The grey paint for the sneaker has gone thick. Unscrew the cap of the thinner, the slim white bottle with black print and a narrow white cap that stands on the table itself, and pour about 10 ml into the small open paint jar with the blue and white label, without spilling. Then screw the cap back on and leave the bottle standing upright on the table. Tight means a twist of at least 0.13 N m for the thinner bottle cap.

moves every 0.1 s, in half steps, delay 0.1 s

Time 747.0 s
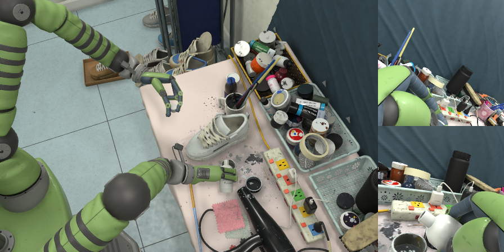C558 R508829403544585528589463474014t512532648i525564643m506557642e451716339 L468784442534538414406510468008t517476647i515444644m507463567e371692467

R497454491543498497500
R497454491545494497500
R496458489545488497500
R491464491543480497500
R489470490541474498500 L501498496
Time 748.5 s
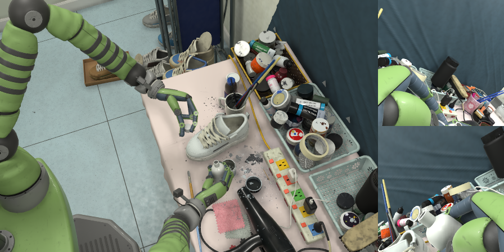C558 R497812403497539592598485510014t512532648i525564643m506557642e465720294 L481784419524538411403510478007t517476648i516444644m506464567e384695462

R475488490522458514500 L552498411500512500500
R475488490520460513500 L552498413500512500500
R477490490518464515500 L547500418500512500500
R479490493514470512500 L542504428500510500500
R483492493511476510500 L531514442500508500500
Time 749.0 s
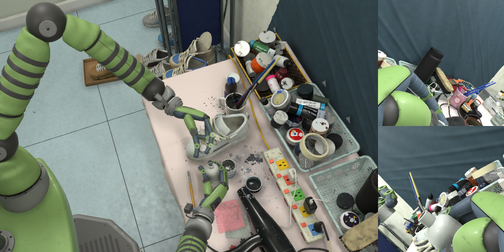C558 R490809401468524592593491535014t512532648i525564643m506557642e468729281 L492785401516538409401510487007t517476648i516444644m506464567e394699457

R487494494507484507500 L520522461
L511524479
L503520492
hold
hold
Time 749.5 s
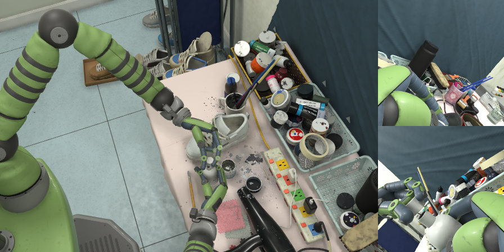C558 R489808400460520590591493542014t512532648i525564643m506557642e468731280 L495789396514537408401510489007t517476648i516444644m506464567e400703456

hold
hold
hold
hold
R495498503 L498498502
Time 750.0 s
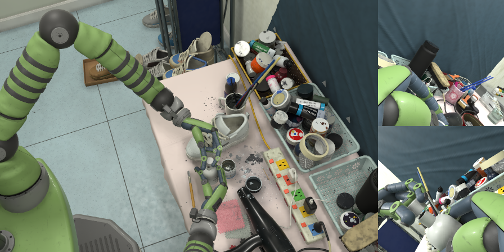C558 R489808400460520590591493541014t512532648i525564643m506557642e468731280 L495789396514538408401510489007t517476648i516444644m506464567e400703456

hold
hold
hold
R498496500 L496498499500500498500
R498496502502506502500 L494498497501494496500
